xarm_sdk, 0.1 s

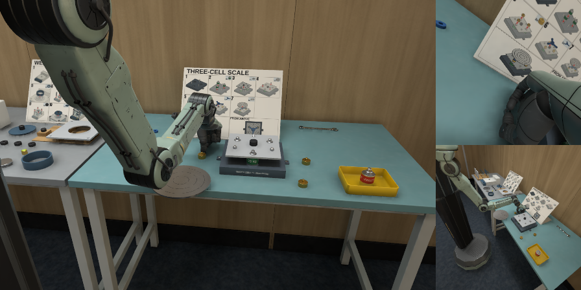R 557 431 848, 0 0 -100, 73 68 0, 0, tips 22 42 128, 25 69 130, 8 52 81, -13 48 73. Base. Camera 19 -536 1405, 47 77 -44, 86 -52 0
arm.set_servo_cartesian([557.0, 431.1, 847.6, -179.8, -0.1, 133.2])
arm.set_gripper_position(0)
arm.move_thumb(22.3, 42.5, 128.4)
arm.move_index(25.0, 69.4, 130.3)
arm.move_middle(8.4, 52.4, 81.4)
arm.move_ring(-13.1, 48.2, 72.5)
base.move(0.0, 0.0, 0.0)

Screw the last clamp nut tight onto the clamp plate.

arm.set_servo_cartesian([557.0, 431.2, 846.4, -179.7, -0.1, 133.2])
arm.set_gripper_position(1)
arm.move_thumb(23.1, 45.2, 127.0)
arm.move_index(25.4, 66.4, 129.3)
arm.move_middle(8.4, 52.5, 79.0)
arm.move_ring(-13.1, 48.7, 71.3)
